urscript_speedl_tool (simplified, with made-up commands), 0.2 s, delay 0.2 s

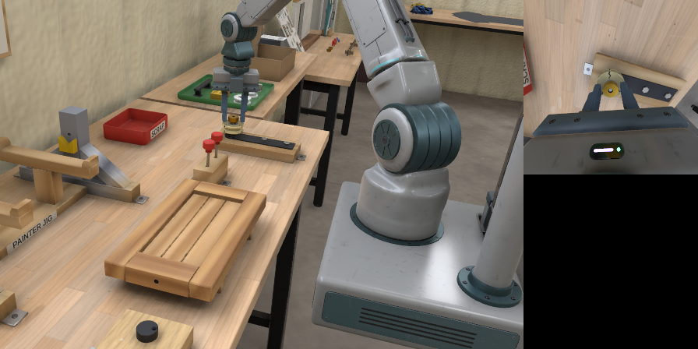R -38 434 1220, 0 100 0, 99 0 10, 35. Base. Camera 514, 3 44 90, 100 -8 0

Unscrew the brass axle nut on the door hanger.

speedl(in_tool([0.002, 0.000, -0.002, 0.00, 0.00, 2.13]), a=5)
rq_move(174)
set_base([0.000, 0.000, 0.00])
